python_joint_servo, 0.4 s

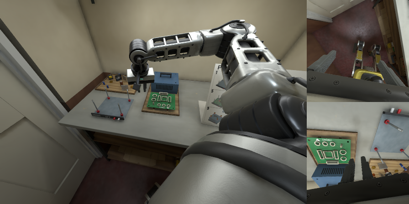R joints 113 61 -113 114 -101 81 -93, 459 -304 150, 28 -19 -94, 55 83 0, 17. L joints 155 50 -111 116 -41 101 -117, 282 192 366, 0 0 -100, 0 -100 0, 110. Torso joints 350. Base. Head -42 42. Camera 102 -56 450, 55 -50 -67, -67 -74 0
right.servo_j([1.966, 1.058, -1.972, 1.986, -1.765, 1.419, -1.630])
right.gripper.move(0.017)
left.servo_j([2.697, 0.867, -1.932, 2.028, -0.717, 1.755, -2.034])
left.gripper.move(0.110)
torso.move(0.350)
base.move(0.000, 0.000, 0.000)
head.move(-0.741, 0.730)

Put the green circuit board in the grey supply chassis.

right.servo_j([1.965, 1.060, -1.970, 1.978, -1.755, 1.430, -1.608])
right.gripper.move(0.051)
